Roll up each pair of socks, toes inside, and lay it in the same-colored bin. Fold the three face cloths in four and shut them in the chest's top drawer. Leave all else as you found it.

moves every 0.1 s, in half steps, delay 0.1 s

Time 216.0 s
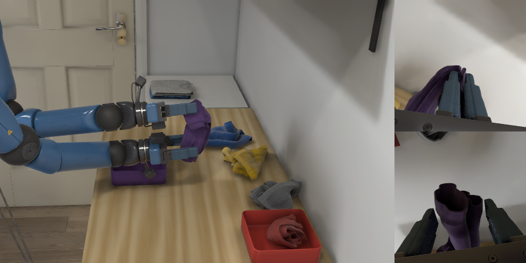C525 R509656569599490511489500599056e405628507 L508624562599489512507465407009e373641575

hold
hold
R500500498500500500482
hold
hold
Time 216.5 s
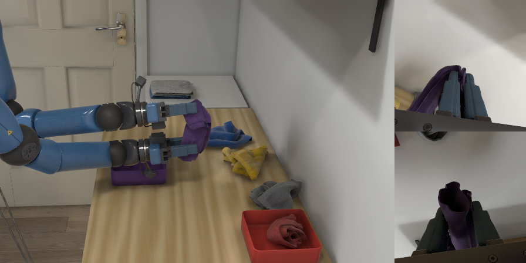C525 R509656569599490511489500599032e405628507 L508624562599489512507465407009e373641575

hold
R500500500500502500484
hold
R500498502
hold
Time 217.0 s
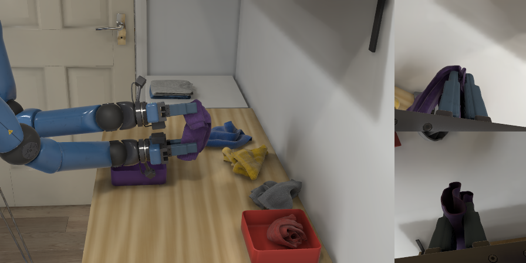C525 R509656569599490510490500599016e405627507 L508624562599489512507465407009e373641575

R500498500500498500484
hold
hold
R498500500
hold
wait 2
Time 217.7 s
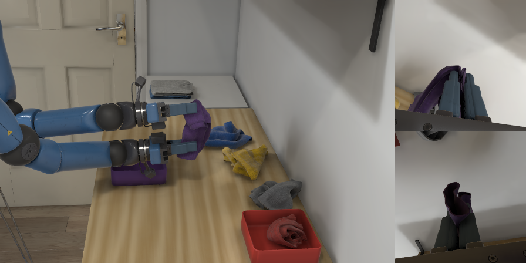C525 R509656569599490511489500599007e405628507 L508624562599489512507465407009e373641575

hold
R500502498494500499500 L500494502494500499500
R501504494488500499500 L499490506488500499500
R501504490480500498500 L499484510480500498500
R502502486474500497500 L498482514474500497500
R502498482470500497500 L498482518470500497500
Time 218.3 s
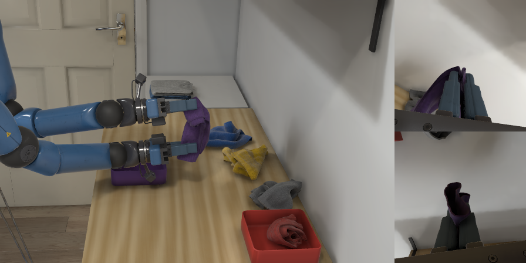C525 R509657567599490513489514598007e404629505 L508621565599490513506451413009e373641575

R502494480466500496500 L496484522468498497500
R500490478466500496500 L496484522468498495500
R500486478466500496500 L497484524466500494500
R501486476466500496500 L497488524466500496500
R501484476466500496500 L497488524466500496500
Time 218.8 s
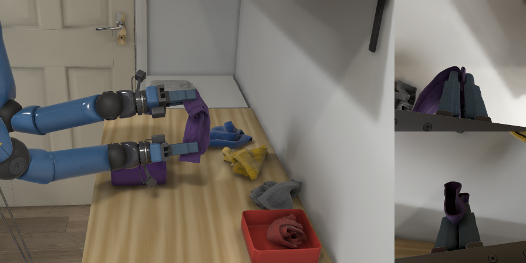C525 R510654562598491515490542590007e401633499 L507618570598491516505428430009e373641575

R502482478466500496500 L497488524466500494500
R502480478466502496500 L497488524468500495500
R500472478464502496500 L498488522468500497500
R500464478464500496500 L497488524466498496500
R501458476466500496500 L497486524466498494500
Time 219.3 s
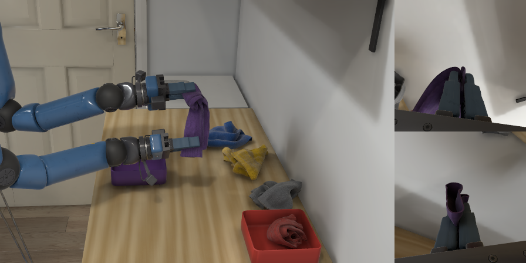C525 R510646556598493518492571570007e396636491 L506615577598494519502409460009e372641576

R503454476466500496500 L498488522466500494500
R500458478466500496500 L498490522468500497500
R500460480466500496500 L498492520468498497500
R502470486466500496500 L498494514466498494500
R501480490468502497500 L499496512468500497503
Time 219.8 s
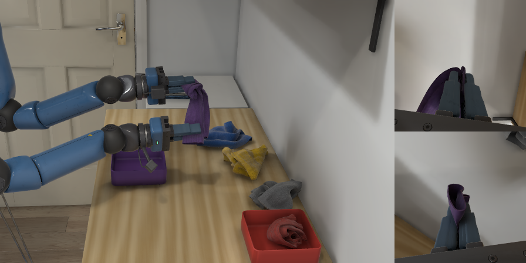C525 R511635551598496520495590544007e393638487 L506613582598496521498400491009e373641577

R501490492478502498500 L499498508480500498500
R501498494490500499500 L500498504492498499516
hold
hold
L500500500500500500500
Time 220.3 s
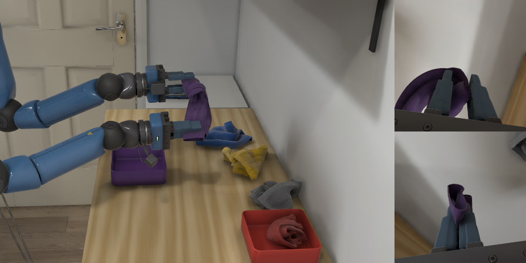C525 R511633550598496520496594534007e393638486 L505613583598497521497400500025e373641577

L500500500500500500514
hold
hold
hold
R500498500498502500500 L498500500502500498504
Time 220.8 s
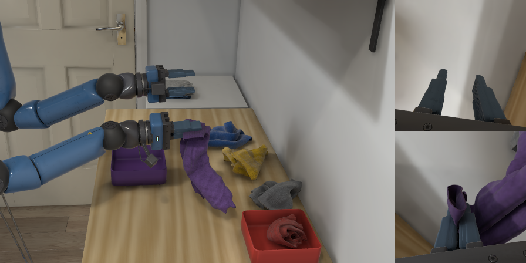C525 R511633550598496520496594534007e393638486 L505613583598497521497400501039e373641577

R500494496488504499500 L488500499508502499500
R501488492478506498500 L472500497516506500500
R500478486472508499500 L448502498522508498500
R500466482470510499500 L432504499524508499500
R500460480468510499500 L434504497526508499500
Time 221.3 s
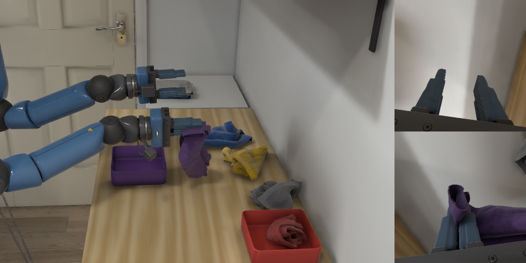C525 R511630548599499516498598518007e393638486 L497613582598494516496401487043e365641577

R500460480468508499500 L448504496526508499503
R502462484468504499500 L468510497526506499500
R503464488466498500500 L487514495528502499500
R503466492465494504500 L497518492528502499500
R501466492467494505500 L497522490528502499504
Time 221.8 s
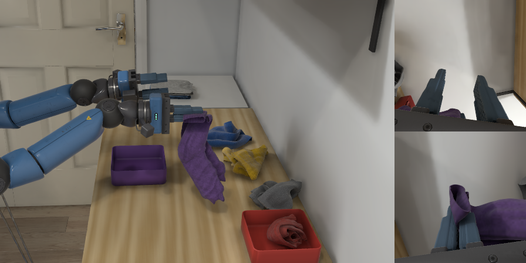C525 R512619543599504513498599484007e394638486 L487616581599490509494409460046e351640578

R499462492467496505500 L497526488528502499500
R497462494465496504500 L498530486528502499500
R499462494465494504500 L498532486528500499500
R501464494467494505500 L498534484528500499500
R500470496472496503500 L500530484524502501500
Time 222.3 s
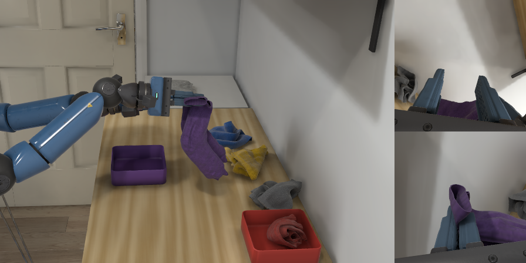C525 R511609542598512515496590457007e396637488 L486624578599487505493422438047e349640578

R498476496476498501500 L500524486520502500500
R498476496480498502500 L499522488518502500503
R498478498482498502500 L499520488516500498500
R498482498481498504500e513494509 L499520488516500498500e500500502
R500482498481496504500 L499518488516500500500
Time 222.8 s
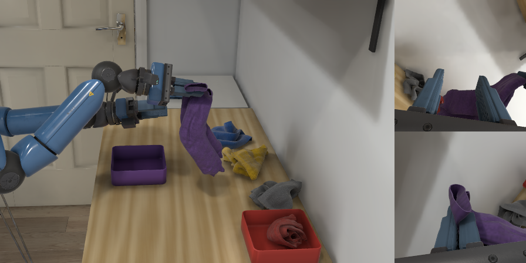C525 R511603541597518515495577437007e401636491 L486630574599486501492435425050e348641578

R500480498482496502500 L500528486518502500500
R498484498478496502500 L498536484524502499500
R498476498474496503500 L498528484526502499500
R498476498472496503500 L498526484524502499500
R498476500470492503500 L498526486525500497500
